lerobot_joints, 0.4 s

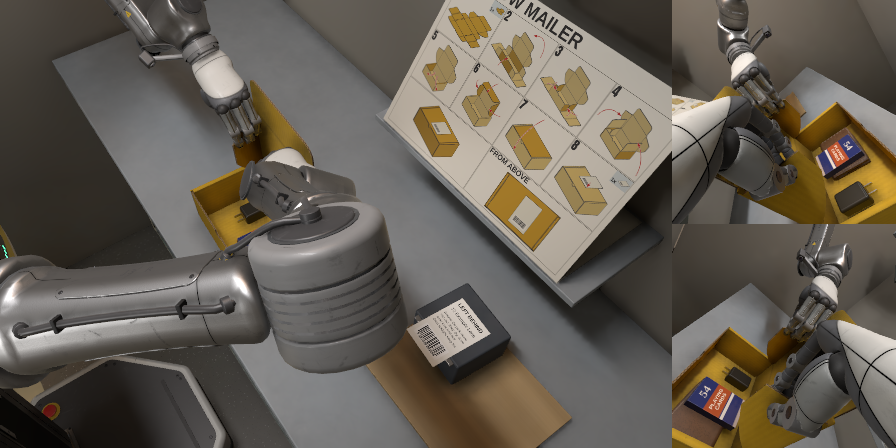R joints 104 64 -118 129 123 -1 -42, 525 -87 993, 14 25 -96, 7 96 26, 6, tips 14 25 133, 23 45 132, 7 48 133, -11 52 132. L joints 95 64 -122 117 13 14 54, 535 77 994, 11 -26 -96, 4 97 -26, 3, tips 17 -42 132, 24 -61 134, 6 -60 134, -11 -59 131. Torso joints 750. Base. Camera 258 -652 1772, 32 49 -81, 82 -57 -2
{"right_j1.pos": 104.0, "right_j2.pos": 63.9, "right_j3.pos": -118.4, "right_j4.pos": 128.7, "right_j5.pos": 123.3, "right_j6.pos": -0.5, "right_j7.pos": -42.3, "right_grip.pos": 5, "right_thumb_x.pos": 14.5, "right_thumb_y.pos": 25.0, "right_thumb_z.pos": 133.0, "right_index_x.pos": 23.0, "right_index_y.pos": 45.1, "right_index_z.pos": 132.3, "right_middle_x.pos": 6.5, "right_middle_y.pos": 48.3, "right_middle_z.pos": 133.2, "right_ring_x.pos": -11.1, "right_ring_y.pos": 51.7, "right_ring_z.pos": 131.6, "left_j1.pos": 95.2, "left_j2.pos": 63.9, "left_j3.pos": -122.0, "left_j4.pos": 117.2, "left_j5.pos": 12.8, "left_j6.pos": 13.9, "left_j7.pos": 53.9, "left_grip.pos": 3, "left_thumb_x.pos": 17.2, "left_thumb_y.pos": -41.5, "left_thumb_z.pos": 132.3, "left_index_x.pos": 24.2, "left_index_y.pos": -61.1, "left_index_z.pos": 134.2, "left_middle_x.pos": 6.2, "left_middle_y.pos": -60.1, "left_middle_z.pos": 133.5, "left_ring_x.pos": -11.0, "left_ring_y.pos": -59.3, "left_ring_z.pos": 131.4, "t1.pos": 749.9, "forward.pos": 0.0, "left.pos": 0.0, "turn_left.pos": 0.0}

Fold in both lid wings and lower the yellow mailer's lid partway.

{"right_j1.pos": 102.9, "right_j2.pos": 64.7, "right_j3.pos": -117.5, "right_j4.pos": 128.6, "right_j5.pos": 122.7, "right_j6.pos": -1.5, "right_j7.pos": -42.4, "right_grip.pos": 0, "right_thumb_x.pos": 14.7, "right_thumb_y.pos": 39.2, "right_thumb_z.pos": 130.9, "right_index_x.pos": 22.2, "right_index_y.pos": 41.9, "right_index_z.pos": 130.9, "right_middle_x.pos": 6.3, "right_middle_y.pos": 45.9, "right_middle_z.pos": 132.6, "right_ring_x.pos": -11.1, "right_ring_y.pos": 50.8, "right_ring_z.pos": 131.4, "left_j1.pos": 94.9, "left_j2.pos": 64.0, "left_j3.pos": -122.2, "left_j4.pos": 116.8, "left_j5.pos": 12.7, "left_j6.pos": 14.4, "left_j7.pos": 53.6, "left_grip.pos": 0, "left_thumb_x.pos": 18.2, "left_thumb_y.pos": -52.5, "left_thumb_z.pos": 129.3, "left_index_x.pos": 23.1, "left_index_y.pos": -52.1, "left_index_z.pos": 131.2, "left_middle_x.pos": 6.2, "left_middle_y.pos": -58.5, "left_middle_z.pos": 132.7, "left_ring_x.pos": -11.0, "left_ring_y.pos": -57.5, "left_ring_z.pos": 131.4, "t1.pos": 749.7, "forward.pos": 0.2, "left.pos": 0.1, "turn_left.pos": 0.0}
